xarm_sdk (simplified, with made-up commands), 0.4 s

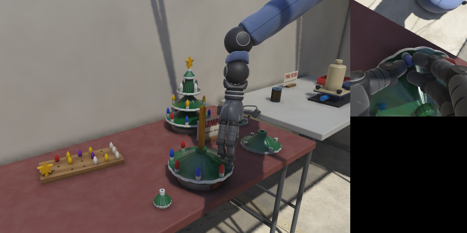R 399 -543 834, -1 24 -97, 18 95 24, 3, tips 0 -14 176, 15 14 178, -15 8 176. Base. Camera 337 239 1268, 28 -89 -37, -95 -30 0
arm.set_servo_cartesian([399.4, -543.5, 834.2, 166.2, -3.0, 169.8])
arm.set_gripper_position(14)
arm.move_thumb(0.0, -14.0, 176.0)
arm.move_index(15.2, 14.1, 178.0)
arm.move_middle(-15.2, 8.1, 175.8)
base.move(0.0, 0.0, 0.0)

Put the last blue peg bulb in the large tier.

arm.set_servo_cartesian([399.1, -543.7, 833.7, 166.2, -3.0, 169.8])
arm.set_gripper_position(36)
arm.move_thumb(0.0, -16.4, 175.8)
arm.move_index(15.2, 16.5, 178.0)
arm.move_middle(-15.2, 11.1, 175.8)
base.move(-0.1, 0.0, 0.0)
